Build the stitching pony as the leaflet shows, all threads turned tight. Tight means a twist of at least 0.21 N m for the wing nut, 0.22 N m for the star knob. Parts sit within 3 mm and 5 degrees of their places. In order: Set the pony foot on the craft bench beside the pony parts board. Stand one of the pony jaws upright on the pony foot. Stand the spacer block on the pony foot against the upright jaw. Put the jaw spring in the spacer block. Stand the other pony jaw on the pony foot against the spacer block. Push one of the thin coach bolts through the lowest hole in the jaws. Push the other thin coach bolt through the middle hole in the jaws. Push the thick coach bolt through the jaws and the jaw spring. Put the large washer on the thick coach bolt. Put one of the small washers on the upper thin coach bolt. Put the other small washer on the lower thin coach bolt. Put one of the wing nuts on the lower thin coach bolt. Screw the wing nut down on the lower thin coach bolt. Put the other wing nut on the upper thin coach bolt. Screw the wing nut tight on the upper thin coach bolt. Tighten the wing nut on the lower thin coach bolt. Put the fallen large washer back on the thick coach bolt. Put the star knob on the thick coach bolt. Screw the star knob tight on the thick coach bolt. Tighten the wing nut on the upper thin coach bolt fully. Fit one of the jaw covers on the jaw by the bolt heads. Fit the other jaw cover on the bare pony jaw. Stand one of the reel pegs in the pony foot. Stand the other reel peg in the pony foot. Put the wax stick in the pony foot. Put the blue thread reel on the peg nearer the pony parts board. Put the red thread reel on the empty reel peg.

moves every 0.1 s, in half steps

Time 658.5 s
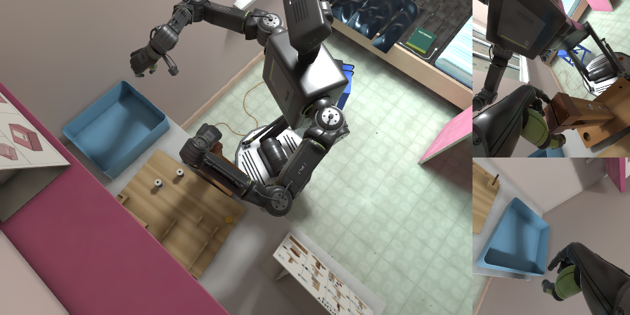C569 R415739430486594531410501456010t515528624i516562624m507543574r490540565l479539559e460720495 L476750363473594522436499423046t515495624i515411625m507457573r490459562l478461556e533725303

Rt500503500i500498500m499500500r501500500l501500500 Lr500500502l500499503
Rt499498501i499505501r500500501l500500501 Lr500500502l501500502
hold
L504482500r500500502
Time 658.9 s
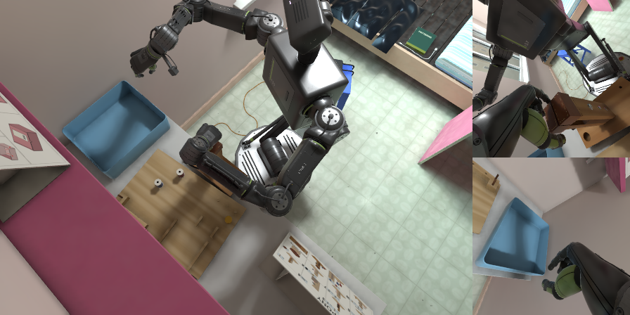C569 R415739430486594531410501456011t515528624i515565625m506543574r490540566l479539560e460720495 L476750363473594522436499423046t515495624i515412625m507457574r490459565l479461559e533725303

Rt500499500 L504456500e496476502
L502438500r500501501e492464503
L502436500e489468507
L502452500e491478507
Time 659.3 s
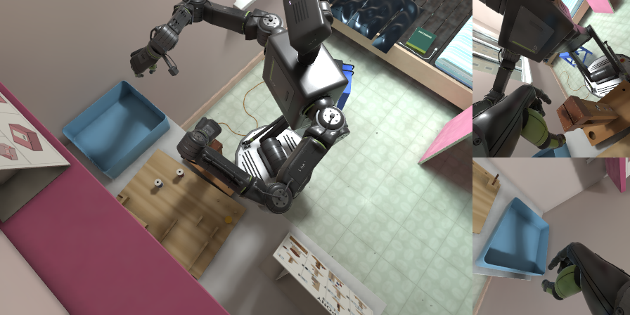C569 R415739430486594531410501456012t515527624i515565625m506543574r490540566l478539560e460720495 L476738363472593522436499423046t515495624i515412625m507457574r490460566l479461559e532719303

L502476502
hold
hold
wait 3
R504498500 L504500498
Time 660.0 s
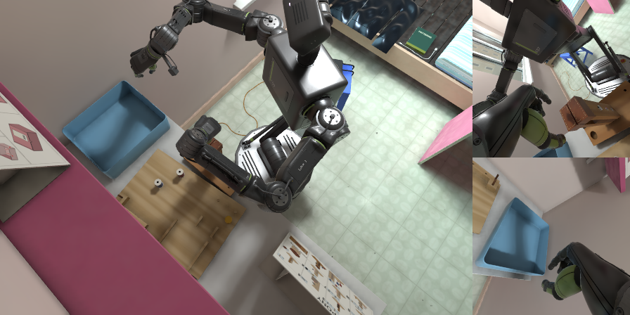C569 R415739430486594531410501456012t515527624i515565625m506543574r490540566l478539560e460720495 L476736363473594522436499423046t515495624i515412625m507457574r490460566l479461559e531718304

hold
hold
hold
B500500503
B500498512
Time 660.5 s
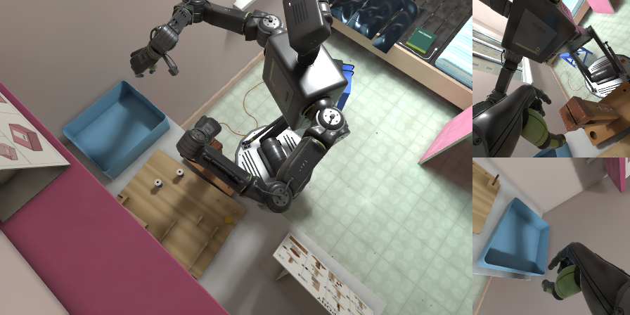C569 R415739429486594531410501456012t515527624i515565625m506543574r490540566l478539560e460720494 L476737363473594522436499423046t515495624i515412625m507457574r490460566l479461559e532718303

B500496525
B501495538
B501494549
B501492559
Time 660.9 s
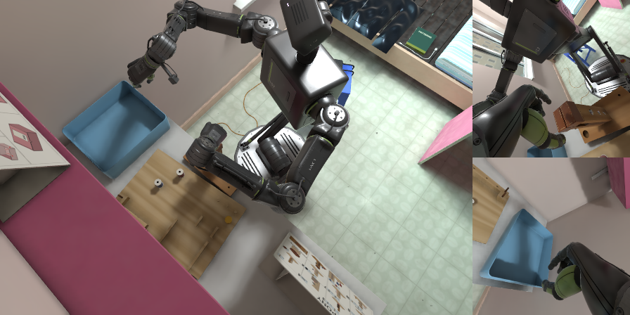C569 R414739415482594529416501446012t515527624i515565625m506543574r490540566l478539560e452720485 L482737356470594519444499417046t515495624i515412625m507457574r490460566l479461559e543718302

B501491567
B501490573
B501490575
B502489575
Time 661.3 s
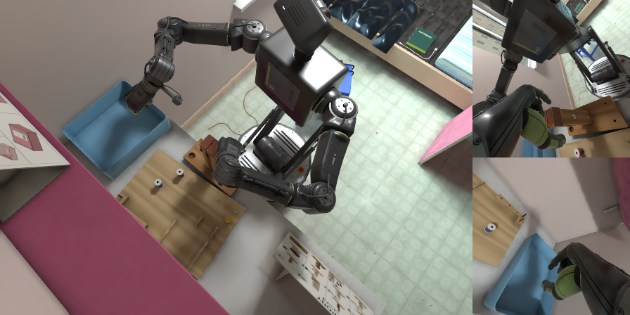C569 R416739387477594525429501430012t515527624i515565625m506543574r490540566l478539560e438720462 L495737343467594512463499407046t515495624i515412625m507457574r490460566l479461559e567718304

B502490573
B501491569
B501492562
B501493553
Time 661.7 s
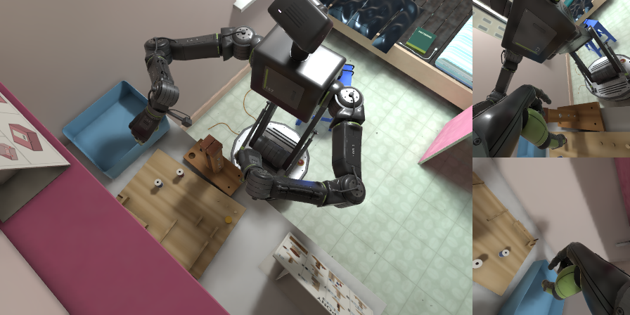C569 R424739360472594520445501416012t515527624i515565625m506543574r490540566l478539560e430720438 L511737333465594505484500401046t515495624i515412625m507457574r490460566l479461559e589718310

B501494541
B500496529
B500498516
hold
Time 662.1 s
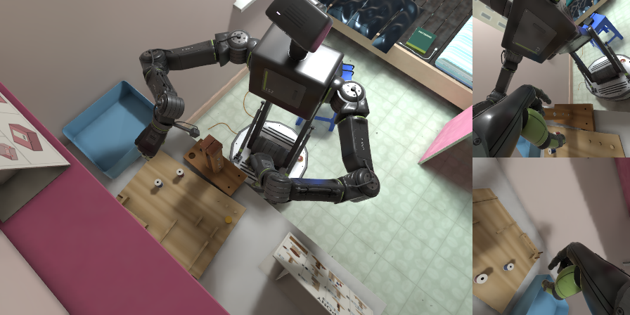C569 R430739348470594517453501412012t515527624i515565625m506543574r490540566l478539560e428720427 L518737330465594502493499400046t515495624i515412625m507457574r490460566l479461559e598718314

R503498503
hold
hold
R490510497494506495500e498500511
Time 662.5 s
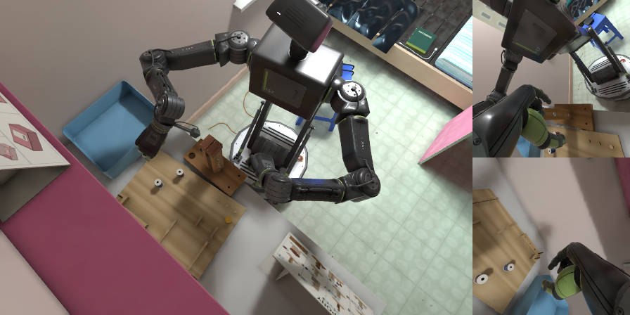C569 R430739348470594517453501412012t515527624i515565625m506543574r490540566l478539560e428720427 L518737330465594502493499400046t515495624i515412625m507457574r490460566l479461559e598718314

R475522489486514488500e495510515 Le501496498
R459538483483518483500
R447552479480520480500
R438562474478522479500
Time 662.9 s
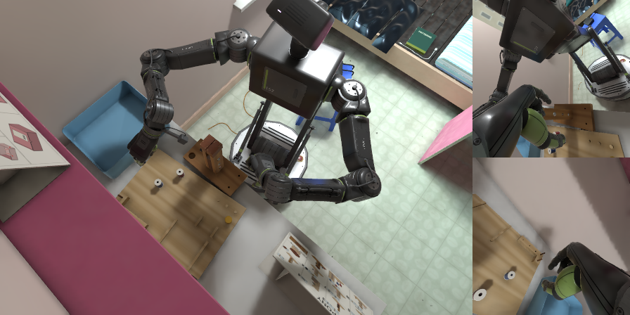C569 R422748344483598509442497418012t515527624i515565625m506543574r490540566l478539560e427725431 L518737330465594502493499400046t515495624i515412625m507457574r490460566l479461559e598717314

R434566470478522479500
R431570470477522481500
R431570470479522482500
R431570467479522482500
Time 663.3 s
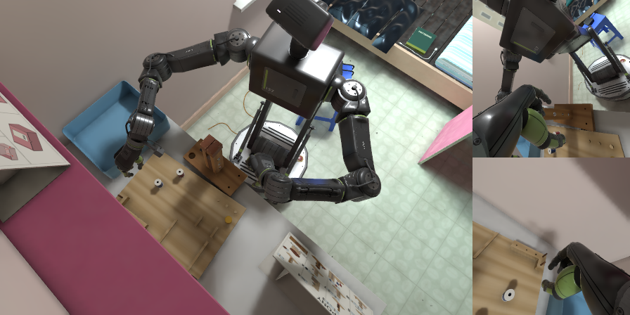C569 R407763337499600495429495430012t515527624i515565625m506543574r490540566l478539560e428733432 L518737330465594502493499400046t515495624i515412625m507457574r490460566l479461559e598717314

R431570467479522482500
R432570468477522481500
R435568468477522481500e515524470
R442564472477522481500
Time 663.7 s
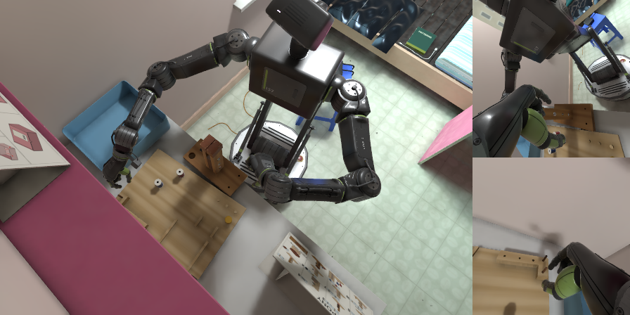C569 R392779330511597479418497444012t515527624i515565625m506543574r490540566l478539560e431739427 L518737330465594502493499400046t515495624i515412625m507457574r490460566l479461559e598717314

R447552476477522483500
R462540483480518486500
R478524489486514488500
R491510495492508494500
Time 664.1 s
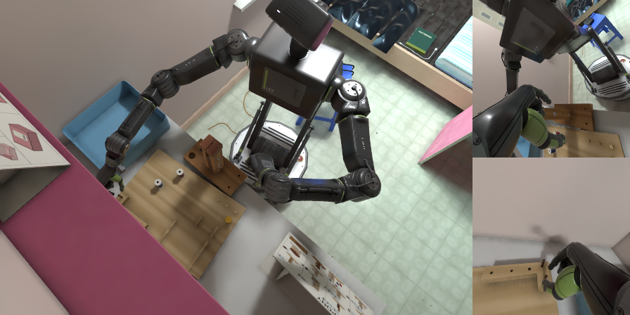C569 R383789326519591464410501455012t515527624i515565625m506543574r490540566l478539560e434743421 L518737330465594502493499400046t515495624i515412625m507457574r490460566l479461559e598717314

hold
hold
hold
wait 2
R504496498
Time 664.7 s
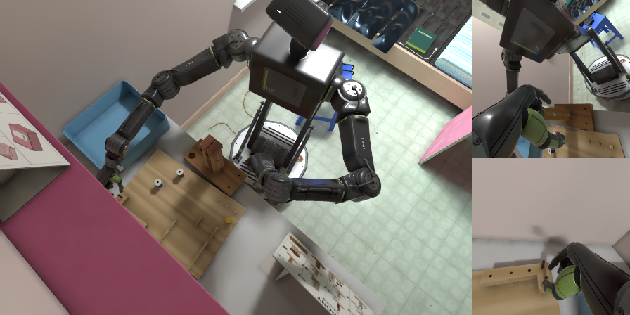C569 R383789325519591463410501457012t515527624i515565625m506543574r490540566l478539560e434743421 L518737330465594502493499400046t515495624i515412625m507457574r490460566l479461559e598717314

R504494498
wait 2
R504496501
hold
R503506503
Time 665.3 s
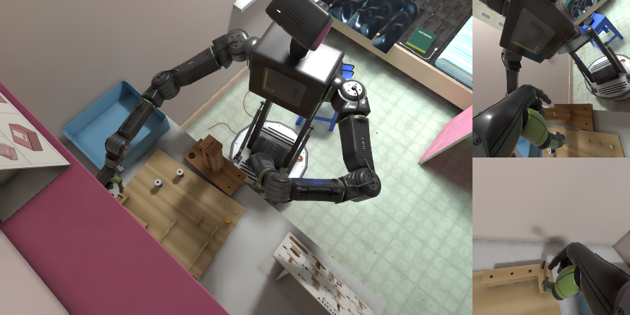C569 R383789325519591462410501457012t515527624i515565625m506543574r490540566l478539560e434743421 L518737330465594502493499400046t515495624i515412625m507457574r490460566l479461559e598717314

R503520503499500502500
R503528503
R503526503497500500500
R503522503
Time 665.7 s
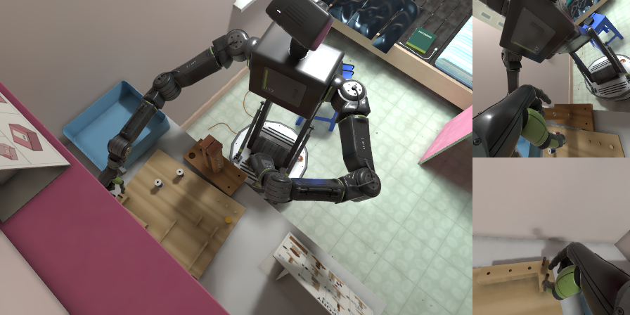C569 R383794325518590462410500456012t515527624i515565625m506543574r490540566l478539560e435746421 L518737330465594502493499400046t515495624i515412625m507457574r490460566l479461559e598717314

R503520503
R503512500
hold
hold
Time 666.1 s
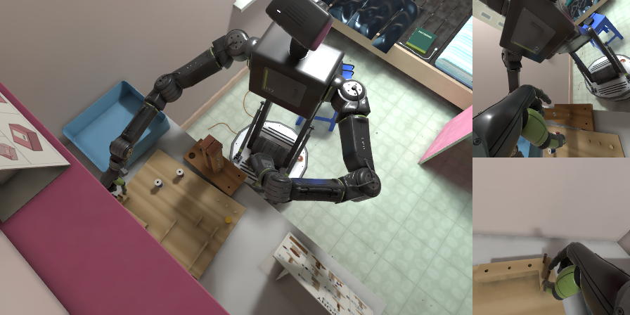C569 R383798325519590461410500456012t515527624i515565625m506543574r490540566l478539560e436747420 L518737330465594502493499400046t515495624i515412625m507457574r490460566l479461559e598717314

R503496503
hold
Rt500505500i500495500
hold
Rt500505500i500495500
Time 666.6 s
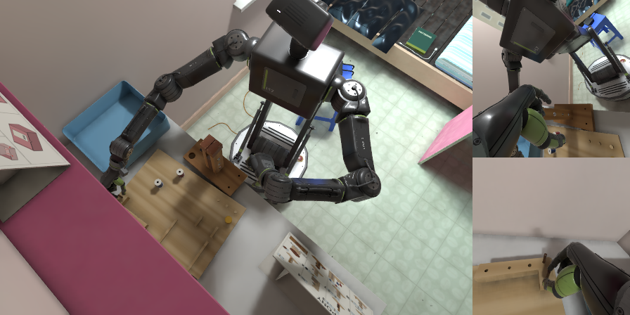C569 R383798325518590461410500456006t515531624i515561626m506543574r490540566l478539560e436747420 L518737330465594502493499400046t515495624i515412625m507457574r490460566l479461559e598717314

Rt500504500i501494500
Rt500504500
Rt500504500
Rt500503499i500496499r500500499l500500499
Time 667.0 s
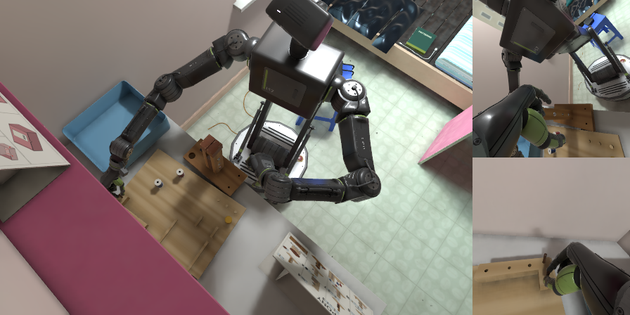C569 R383798325518590461410500457000t515536624i516557626m506543574r490540566l478539560e436747420 L518737330465594502493499400046t515495624i515412625m507457574r490460566l479461559e598717314

Rt501506498i501492497m501500498r500500497l500500497
R504490501t500507498i501491497m501500497l501500497 L503488503
R504476501t501507498r500500497 L503468503497502500500
R503464503m500500497r500500497l501501497 L506446502496504502500
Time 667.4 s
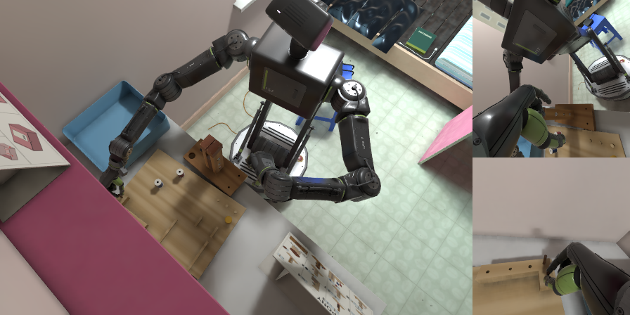C569 R383795325518590461410500456000t515537624i516555625m507543571r490540563l479539557e435747421 L518732330465594501492498400046t515495624i515412625m507457574r490460566l479461559e598716314

R502460504t501507498m500500497r500500497 L506432502e489460504
R503460503m500500497r500500497 L503434503500498500500
R504458501m500500497r500500497l500500498 L500448500503496500500
R516450503500496503500 L500466500
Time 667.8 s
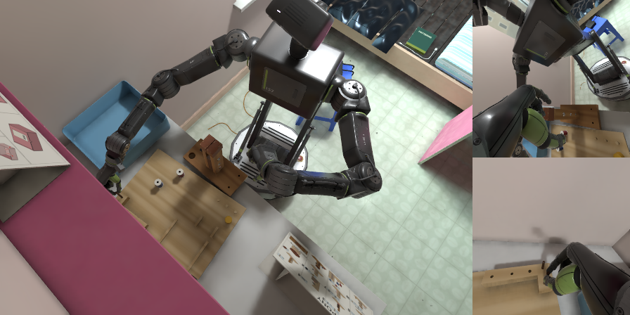C569 R383787325518590461410499456000t515537624i516555625m507543567r490540559l479540554e434744422 L518720330464593502493499400046t515495624i515412625m507457574r490460566l479461559e595708315

R538442508499488510500m500500497r500501497l500500498
R558438515498484514500e480486551 L503496503501500498500
R571440521500482516500
R577440521500480516500m500501498r499501499l500501499
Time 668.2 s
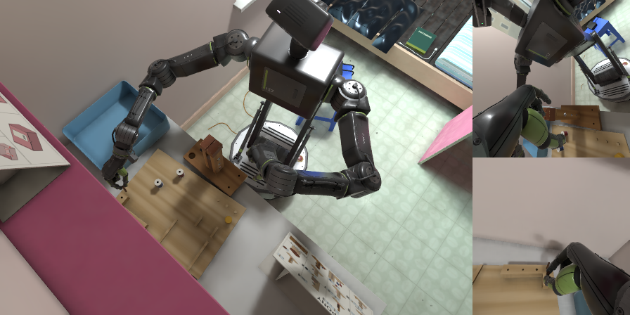C569 R396774328513592463417490446000t515537624i516555625m507543565r490541557l479540552e430741432 L518719330465594502493500400046t515495624i515412625m507457574r490460566l479461559e594707315

R578444519498480514500
R568450516498482514500
R552462513500484513500 L503498500
R533476507499490507500
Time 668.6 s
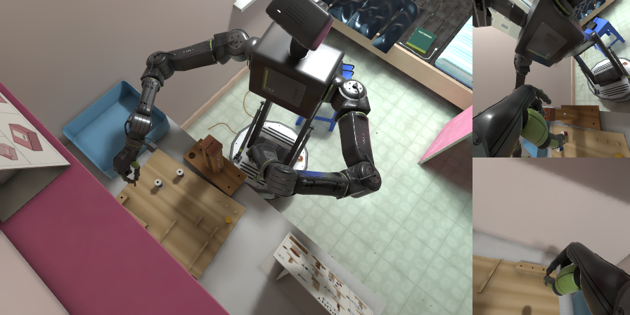C569 R408765331508593463425481436000t515537624i516555625m507545564r490541557l478541552e428739440 L518719330465594502493500400046t515495624i515412625m507457574r490460566l479461559e594707315

hold
R504496501500498500500
hold
hold
hold
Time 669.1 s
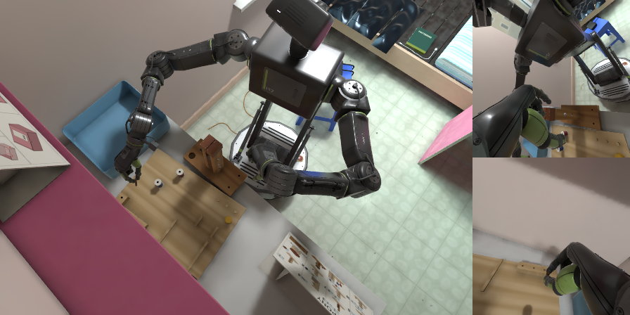C569 R409764331508593463426481435000t515537624i516555625m507545564r490541557l478541552e428739441 L518719330465594502493500400046t515495624i515412625m507457574r490460566l479461559e594707315

hold
L504498501
hold
L504498501
hold
L504498501
B499500499
B491501491
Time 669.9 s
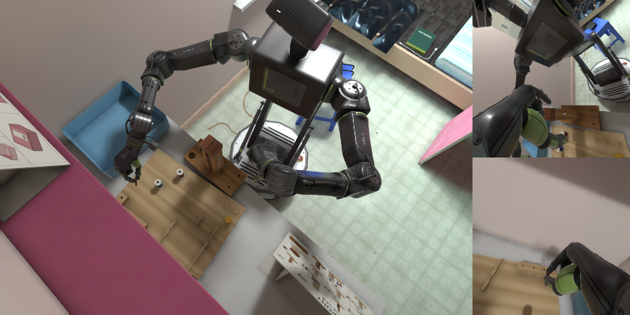C569 R408765332508593463426481436000t515537624i516555625m507545564r490541557l478541552e428739441 L518719330465594503492500400046t515495624i515412625m507457574r490460566l479461559e594707315

B476503477
L508496509499500502500 B461506462
B451508452
L512492511 B449508450
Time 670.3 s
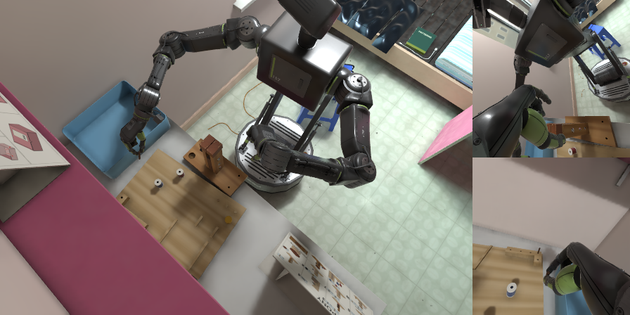C569 R409764365504593462419481445000t515537624i516555625m507545564r490541557l478541552e439738467 L518719350465594506480499402046t515495624i515412625m507457574r490460566l479461559e593707323

B454507455
B465505465
B481503481
hold
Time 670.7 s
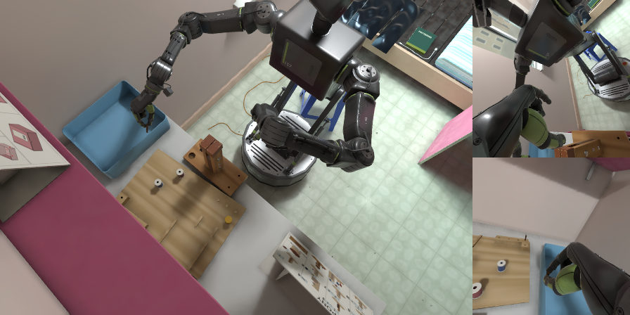C569 R413764388500592462414480452000t515537624i516555625m507545564r490541557l478541552e454739489 L521719364465593509472499404046t515495624i515412625m507457574r490460566l479461559e591708332

hold
hold
L504496505
hold
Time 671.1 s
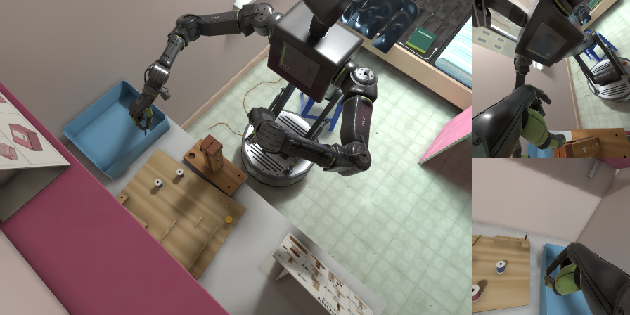C569 R412765386501593462414481452000t515537624i516555625m507545564r490541557l478541552e453739489 L519719362466594510472500404046t515495624i515412625m507457574r490460566l479461559e591708332

hold
hold
hold
hold
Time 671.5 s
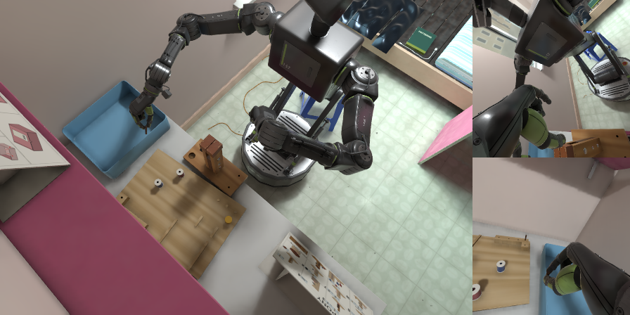C569 R412765386501593462414481452000t515537624i516555625m507545564r490541557l478541552e454739489 L519719362466594509472500404046t515495624i515412625m507457574r490460566l479461559e591707332

R506496501
R533488507499508497500
R561482509498514495500
R586484506499516493500
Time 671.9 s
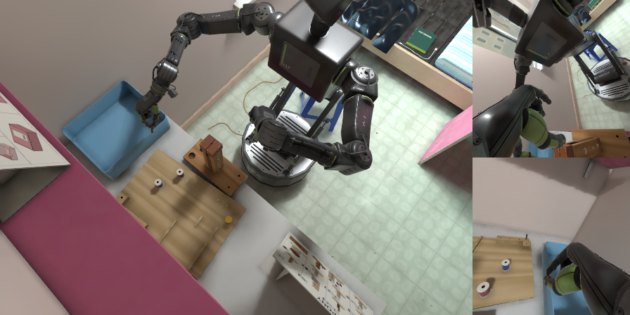C569 R421763387501592461411483458000t515537624i516555625m507545564r490541557l478541552e454739491 L519719363466594509472500404046t515495624i515412625m507457574r490460566l479461559e591707332

R600490505500518491500
R606500501500518491500
R607508497502514492500
R608514495502512492500
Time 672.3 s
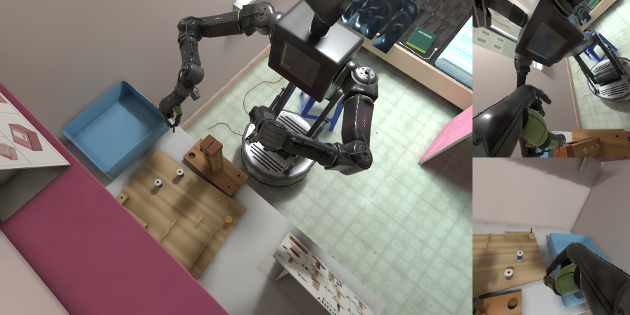C569 R443763387502592462406489469000t515537624i516555625m507545564r490541557l478541552e454741488 L519719362466594509472500404046t515495624i515412625m507457574r490460566l479461559e591707332

R607518492501510494500e503518456
R604524489501508494500
R603528486501506494500
R601534482501504494500
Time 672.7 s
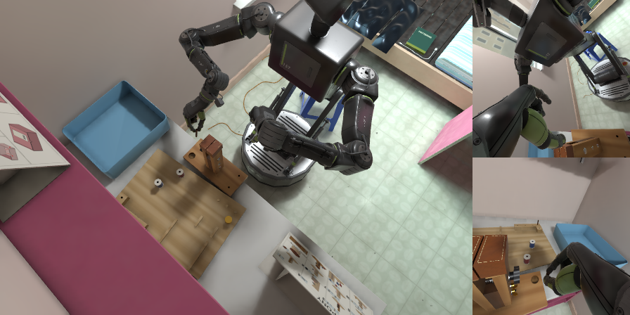C569 R465769385503592462404493475000t515537624i516555625m507545564r490541557l478541552e456747477 L519719362466594509472500404046t515495624i515412625m507457574r490460566l479461559e591707332

R598536479501502494500
R594536474501502494500e527534430
R592538470500500496500e531534430
R589540462500498496500e537536432
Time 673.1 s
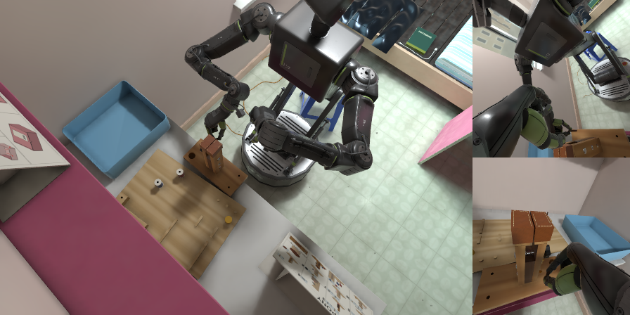C569 R485778378506592462403497475000t515537624i516555625m507545564r490541557l478541552e462755463 L519719362466594509472500404046t515495624i515412625m507457574r490460566l479461559e591707332

R585542458500498496500t500506498i501495498r500501500e543534434
R578542449498496495500t500503499i500497499m500500501r500501501l500500501e545530438
R569542440498494495500m500500502r500500502l501500502e545526443
R555536428497490496500m500499503r500500503l501499502e542516443
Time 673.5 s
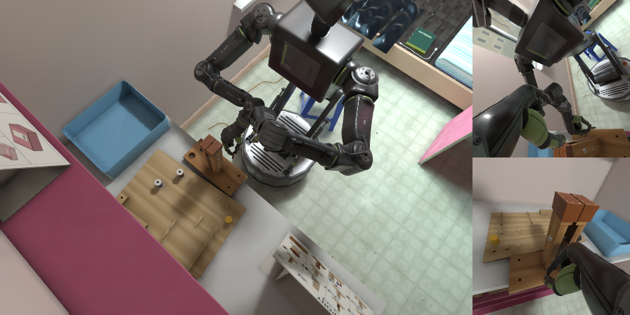C569 R501787366511592462404500472000t515536624i516556625m507544565r490542558l478541553e471762449 L520719362466594509472500404046t515495624i515412625m507457574r490460566l479461559e591707332

R544530419497488496500t501504499i501495499e538506448
R526518428496488498500t501505498r500500501e528498458
R510508444496490498500t501506498i501494498m500501500r500500499
R501500469m500501499l500501499
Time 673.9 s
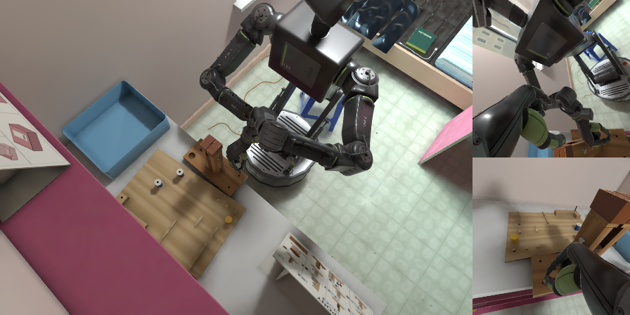C569 R506791351516591462406501465000t515537624i516556626m507544567r490542559l479540554e478762439 L520719362466593509472500404046t515495624i515412625m507457574r490460566l479461559e591708332

Rt500506498i501492497m500501498r500501498
Rt500506499i501493498l500501499
Rt500504500i500496499
Rt501503499m500499501r500499501l500499501
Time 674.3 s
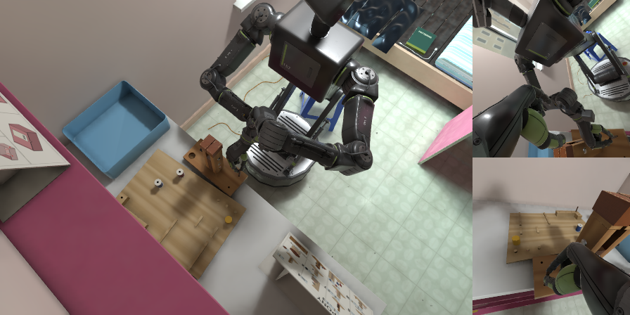C569 R506791351516591461406501465000t515537624i516556626m507545565r490543558l478541552e478762439 L520719362466593509472500404046t515495624i515412625m507457574r490460566l479461559e591707332

Ri501496499m500499502r500499502
R498500504l501499502
R497500505
R497500505
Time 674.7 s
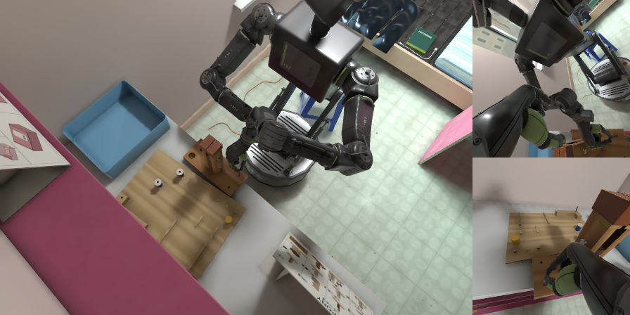C569 R506791351516591461406501465000t515536624i517555626m507544567r490542560l479540554e478762439 L520719362466593509472500404046t515495624i515412625m507457574r490460566l479461559e591707332

hold
hold
R501500503496500503500
R501502503495500504500
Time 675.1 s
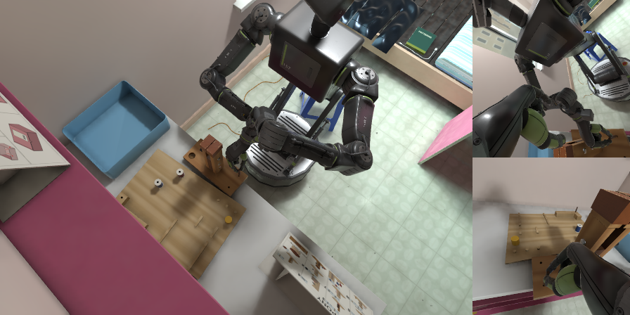C569 R506792351515590460406499465000t515536624i517555626m507544567r490542560l479540554e478762440 L520719362466593509472500404046t515495624i515412625m507457574r490460566l479461559e591707332

R501506503495500504500
R501506503
hold
hold
hold
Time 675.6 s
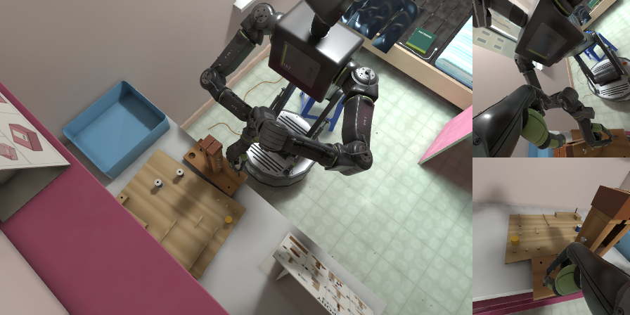C569 R506793351513590459406498465000t515536624i517555626m507544567r490542560l479540554e478763441 L520719362466593509472500404046t515495624i515412625m507457574r490460566l479461559e591707332

R499502502
R500506500498502499500
R502510501
R501510503
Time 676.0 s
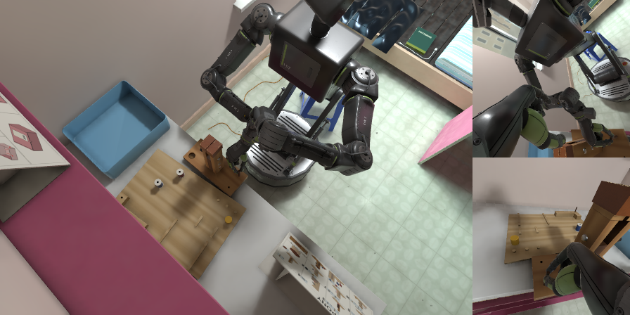C569 R506795351513590458406498466000t515536624i517555626m507544567r490542560l479540554e478764441 L520719362466593509472500404046t515495624i515412625m507457574r490460566l479461559e591707332

R501512503
R501514503
R501514503
R499510502
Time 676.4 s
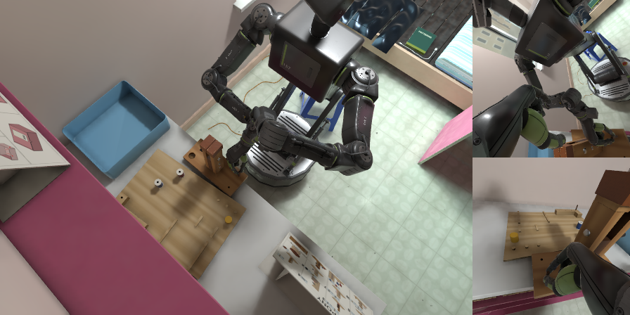C569 R506798351513590458406498466000t515536624i517555626m507544567r490542560l479540554e479766442 L520719362466593509472500404046t515495624i515412625m507457574r490460566l479461559e591707332

hold
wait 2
Rt500502500i500498499m500500501
Rt500501500i500499500m500500499
Rt500498500i500502500m500500499
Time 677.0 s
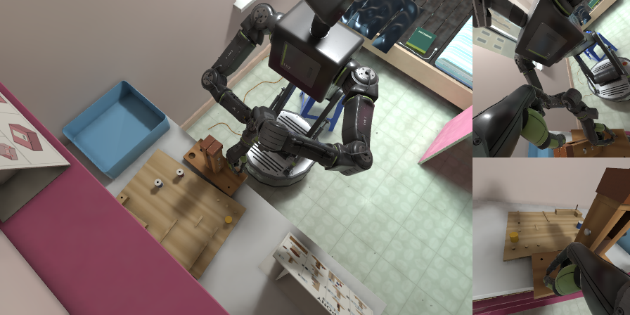C569 R506799351513590458406498466000t515536624i516556626m507544567r490542560l479540554e479766442 L520719362466593509472500404046t515495624i515412625m507457574r490460566l479461559e591707332

Rt500496500i500504500m500500499
Rt500490500i499511499m500500502r500500502l500500501
Rm500499504l500499502
Rt500496500i499507500m500498504r500500503l500498503
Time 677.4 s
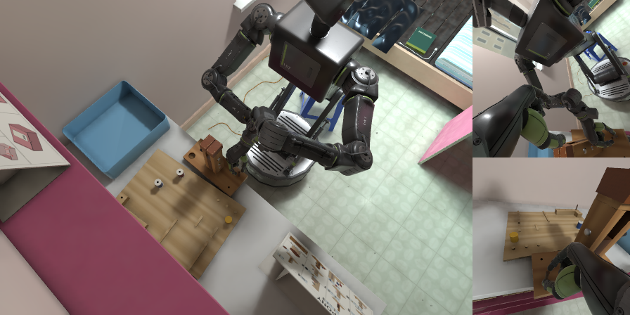C569 R506799351513590458406498466011t515528624i516564625m507543568r490542561l479540555e479766442 L520719362466593509472500404046t515495624i515412625m507457574r490460566l479461559e591708332

Rm500499504
Rr500500502l500500502
Rm499500502r500500502
R502484505m499501502l500500501
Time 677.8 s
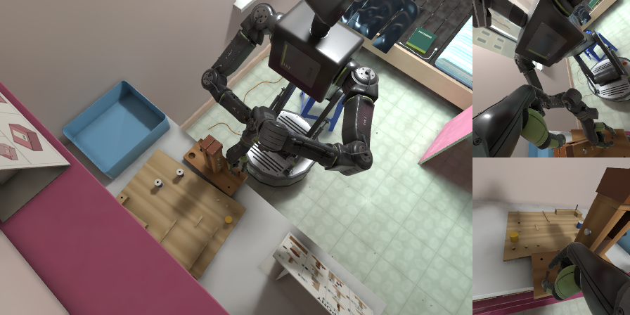C569 R506799351513590458406498466012t515528624i515567626m506542572r490541564l478539558e479766442 L520719362466593509472500404046t515495624i515412625m507457574r490460566l479461559e591707332

R503460511l500500501e489484494
R500452534497508496500r500499501e484488509
R496464571492516493500m500501501e480506537
R480476591490520492500r500499501e473516563
